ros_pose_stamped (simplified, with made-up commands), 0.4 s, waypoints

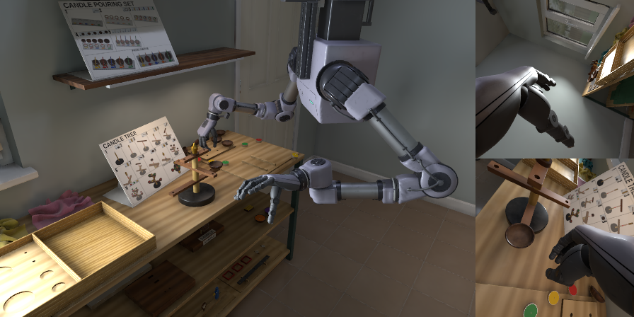R 411 -394 157, -24 -9 -97, 86 45 -25, 18, tips 15 30 124, 22 63 125, 5 63 125, -11 40 66, -27 37 59. L 314 365 309, 59 53 -61, -77 13 -62, 96, tips 15 12 123, 26 -105 124, 5 -106 125, -16 -106 122, -40 -102 103. Base. Camera 451 1150 851, -10 -89 -44, -99 10 1
right_pose: {position: {x: 0.4109, y: -0.3942, z: 0.1575}, orientation: {x: -0.515, y: -0.848, z: 0.101, w: 0.080}}
right_gripper: {position: 0.0181}
right_thumb: {thumb_x: 0.0147, thumb_y: 0.0303, thumb_z: 0.1242}
right_index: {index_x: 0.0219, index_y: 0.0634, index_z: 0.1248}
right_middle: {middle_x: 0.0050, middle_y: 0.0635, middle_z: 0.1249}
right_ring: {ring_x: -0.0113, ring_y: 0.0402, ring_z: 0.0657}
right_little: {little_x: -0.0270, little_y: 0.0375, little_z: 0.0591}
left_pose: {position: {x: 0.3144, y: 0.3646, z: 0.3094}, orientation: {x: -0.658, y: 0.611, z: -0.038, w: 0.439}}
left_gripper: {position: 0.0960}
left_thumb: {thumb_x: 0.0150, thumb_y: 0.0120, thumb_z: 0.1231}
left_index: {index_x: 0.0259, index_y: -0.1054, index_z: 0.1244}
left_middle: {middle_x: 0.0050, middle_y: -0.1062, middle_z: 0.1253}
left_ring: {ring_x: -0.0161, ring_y: -0.1064, ring_z: 0.1217}
left_little: {little_x: -0.0397, little_y: -0.1020, little_z: 0.1032}
base: {forward: 0.0000, left: 0.0000, turn_left: 0.000}

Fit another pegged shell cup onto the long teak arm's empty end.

right_pose: {position: {x: 0.3769, y: -0.5268, z: 0.1391}, orientation: {x: -0.310, y: -0.935, z: 0.155, w: 0.080}}
right_thumb: {thumb_x: 0.0148, thumb_y: 0.0303, thumb_z: 0.1241}
right_index: {index_x: 0.0218, index_y: 0.0634, index_z: 0.1248}
right_ring: {ring_x: -0.0116, ring_y: 0.0406, ring_z: 0.0654}
right_little: {little_x: -0.0273, little_y: 0.0374, little_z: 0.0592}
left_pose: {position: {x: 0.3144, y: 0.3649, z: 0.3094}, orientation: {x: -0.658, y: 0.610, z: -0.037, w: 0.440}}
left_thumb: {thumb_x: 0.0150, thumb_y: 0.0119, thumb_z: 0.1231}
base: {forward: 0.0000, left: 0.0001, turn_left: 0.000}
